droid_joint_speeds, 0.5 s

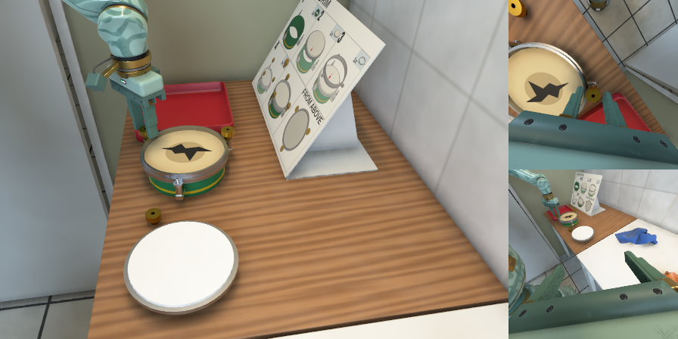R joints -3 49 7 136 -110 74 -63, 361 -187 276, 35 81 -47, 94 -34 11, 110. L joints 76 85 -105 95 -114 66 -139, 343 532 78, 1 0 -100, -74 67 0, 36. Torso joints 390. Base. Camera 570 -142 504, -1 79 -62, 100 2 0

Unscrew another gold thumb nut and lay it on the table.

[0.00, 0.00, 0.00, 0.00, 0.00, 0.00, 0.00, 0.00, 0.00, 0.00, 0.00, 0.01, -0.02, 0.02, -0.08, 0.86, 0.000, 0.000, 0.000, 0.000]
